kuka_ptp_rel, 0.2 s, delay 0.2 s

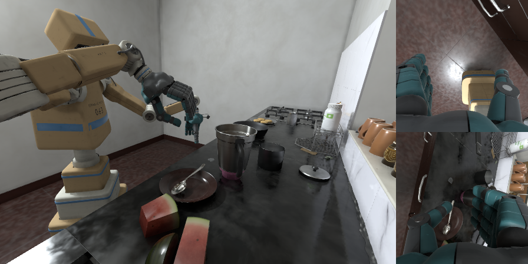R joints 29 91 140 71 -84 83, 489 -343 1058, 68 -6 -73, 66 -39 65, 47, tips 0 -38 181, 43 35 183, 14 35 183, -14 35 183, -43 35 183. L joints 51 15 66 17 -112 99, 652 242 765, 0 0 -100, 0 -100 0, 156, tips 0 97 180, 43 -93 183, 14 -93 183, -14 -93 183, -43 -93 183. Torso joints 397. Camera 402 -983 1201, 21 93 -31, 98 -21 3

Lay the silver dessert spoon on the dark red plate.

R: PTP_REL {A1 0.00, A2 -0.07, A3 -0.04, A4 -0.03, A5 -0.03, A6 -0.06}
R: GRIP(48.3)
L: PTP_REL {A1 0.04, A2 -0.01, A3 -0.10, A4 -0.01, A5 0.04, A6 -0.02}
